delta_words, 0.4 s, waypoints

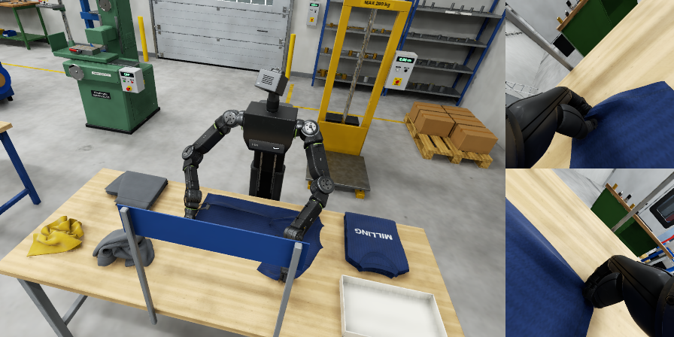R -235 1140 973, 0 100 1, -20 1 -98, 0, tips 13 38 102, 15 50 105, 3 49 105, -11 44 102, -23 45 92. L 216 1138 758, 0 100 2, 21 -2 98, 0, tips 14 -38 102, 17 -51 105, 3 -51 104, -10 -48 102, -23 -49 92. Base. Camera 1155, 4 58 81, 100 -7 0

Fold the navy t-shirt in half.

R right 1 up 18 away 8 tipnear 4 tipleft 1t503524486i501483492m501492497r500501500l500500500 L right 6 up 53 away 21 tipnear 4 tipleft 1t501492497i500509497m500503499r500501500l500501500
